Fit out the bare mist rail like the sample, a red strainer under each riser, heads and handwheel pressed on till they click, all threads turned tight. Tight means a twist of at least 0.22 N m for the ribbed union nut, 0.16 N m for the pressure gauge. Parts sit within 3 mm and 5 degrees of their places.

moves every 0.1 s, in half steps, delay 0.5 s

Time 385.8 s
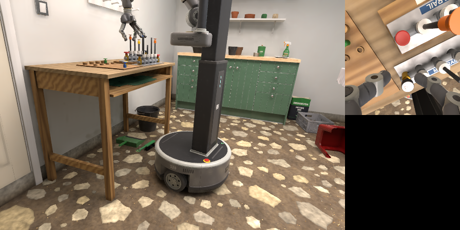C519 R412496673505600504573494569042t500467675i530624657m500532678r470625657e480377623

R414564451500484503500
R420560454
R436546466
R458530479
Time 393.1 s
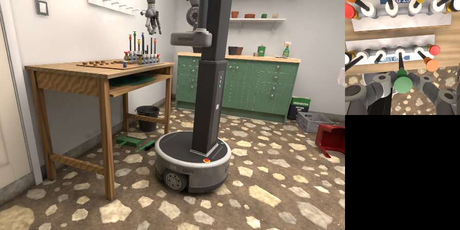C519 R455479710502600505546495589013t500481674i530605672m500517677r470595677e507365636

R500522500
R500530500
R500532500
R500536500
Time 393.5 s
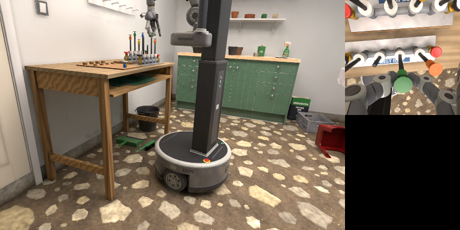C519 R455483710502600506546494588013t500481674i530605672m500517677r470595677e505366636

R500528500
hold
hold
R500518500
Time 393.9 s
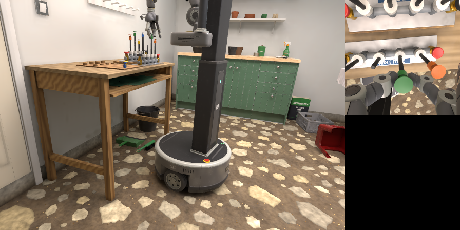C519 R455487710502600506546494588013t500481673i530605672m500518676r470595677e503366637

R500508500
R499500501
R499494501
hold
R500496500
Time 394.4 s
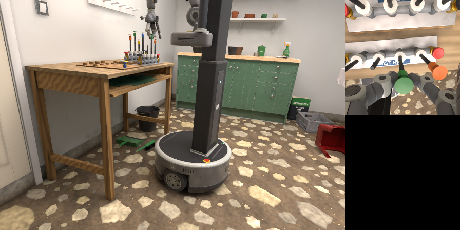C519 R455487709502600507546493588013t500482673i530605672m500518676r470595677e503366637

hold
hold
R499496501500498500500t500517493i500501499m500473488
Rt500501500i500501500m500499500
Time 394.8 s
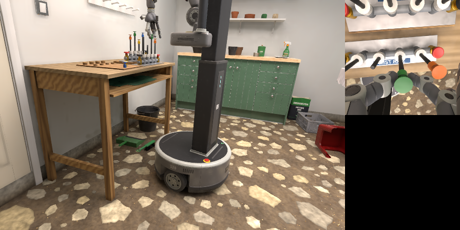C519 R455486710502600506546494588013t500481674i530605672m500518676r470595677e503366637

Rt500499500i500501500m500501500
R500498500500498500500t500498500m500502500
R500498500t500497499m500502499
R501498499t500492500i500505497m500508500r500509496
R510494493t500488500i500512491m500511500r500517491
R519490482t500491501i500509494m500509501r500517490
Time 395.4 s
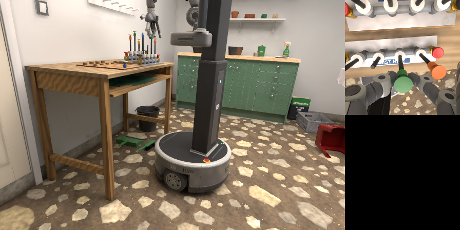C519 R455486710502600506545494589017t500479675i530605672m500520677r470595677e503366637

R526494451500508500500i500512490r500513491
R526502419499520501500i500510492r500511492
R512512407499528499500t500498501i500509493r500511491
R498520409499532499500r500509493
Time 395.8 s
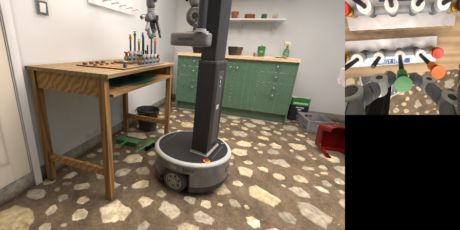C519 R456485709502600506545494589031t500472675i530609669m500526677r470603673e505365636

R485524419499536499500
R482524424497536500500i500502498r500504496
R480524428497536500500i500502498r500502498
R479524430500536500500
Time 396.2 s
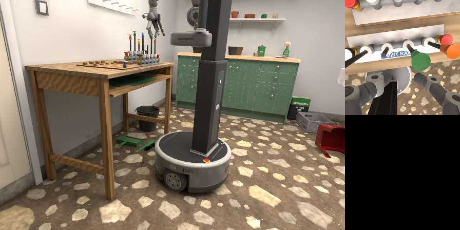C519 R461485694502600506556494582040t500467675i530623659m500531678r470620661e517362632

R477524431500536500500
R474524431499536501500i500503497
R472526428499536501500
R466528422499536501500e467508473
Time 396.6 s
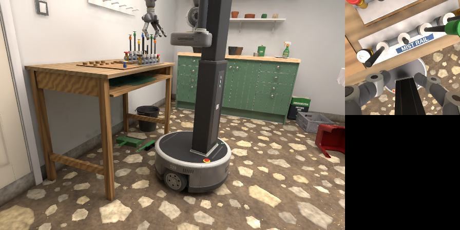C519 R457491677504600504577494564041t500466676i530623659m500531678r470624657e518361629

R460534412499532501500e458512463
R451538403499526501500
R447540402499514501500
R446542403
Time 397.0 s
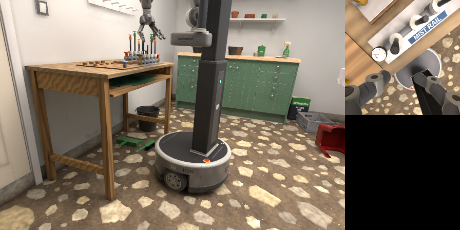C519 R451496661505600503591494540041t500466676i530622659m500531678r470625657e514362626

R441544404
R440546406
R437550414
R439552425
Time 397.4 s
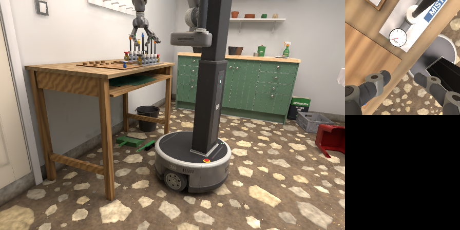C519 R441504640505600502597494522041t500466676i530622659m500531678r470625657e503366617

R454548450
R473540476
R488522492
hold
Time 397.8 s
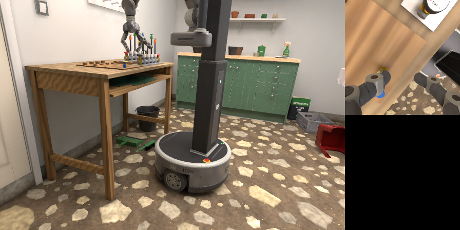C519 R427515620505600502597494522041t500466676i530622659m500531678r470625657e490374605

hold
hold
hold
hold
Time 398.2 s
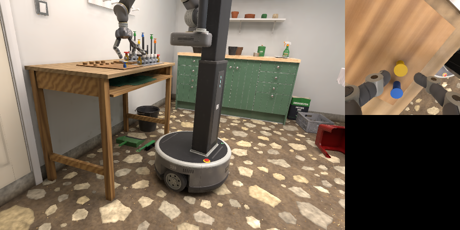C519 R420524612505600502597495522041t500466676i530622659m500531678r470625657e481380600

hold
R501498501
hold
hold
hold
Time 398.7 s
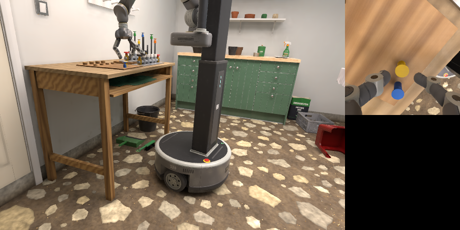C519 R420523612505600501597495522041t500466676i530622659m500531678r470625657e481380601

R499526501
R499550501
R500554500
R501542499
R501522501
hold
R500500500
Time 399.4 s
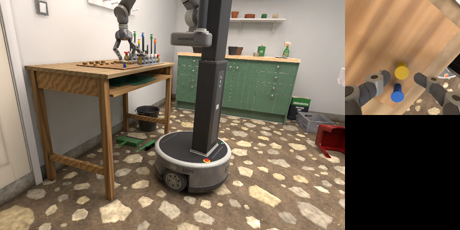C519 R420529613505600501597495522041t500466676i530622659m500531678r470625657e478383600

hold
hold
hold
Rt500509500i500502498m500492500
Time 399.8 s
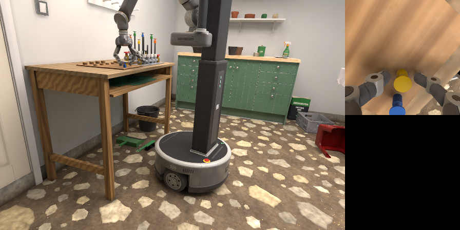C519 R420535613505600501597495522041t500466676i530622659m500531678r470625657e474386600

Rt500512500m500488500
Rt500512500m500488500
Rt500504499m500495499
Rt500515495i500501499m500479492r500495504
Rt500503499i500503497m500496499r500499500
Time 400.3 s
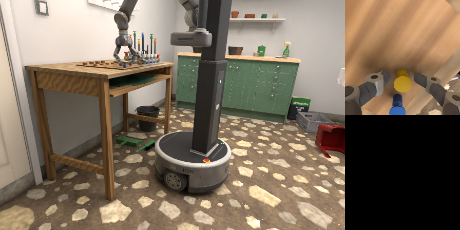C519 R420535613505600501597495522039t500467676i530622659m500530678r470625657e474386600

Rt500516494i500501499m500478491r500496503
Rt500527487i500498501m500461478r500494505
Rt500534482i500495504m500452469r500493505
Rt500532483i500494505m500454470r500492506
